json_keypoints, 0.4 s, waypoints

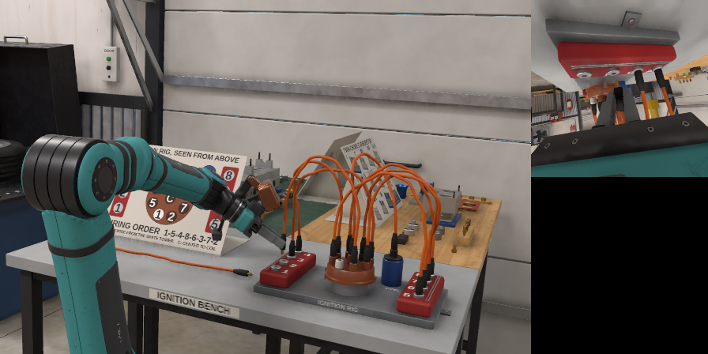R 515 -98 109, 39 -74 -55, 88 47 0, 14. Base. Camera -795 -722 539, 87 45 -18, 46 -88 5
{"arm": {"points": [468.5, -9.9, 175.5, 500.3, -106.4, 109.4, 530.6, -90.3, 109.4]}, "base": [0.0, 0.0, 0.000]}

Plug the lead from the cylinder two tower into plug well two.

{"arm": {"points": [465.1, -15.9, 165.9, 506.2, -109.7, 102.6, 523.6, -99.9, 102.5]}}
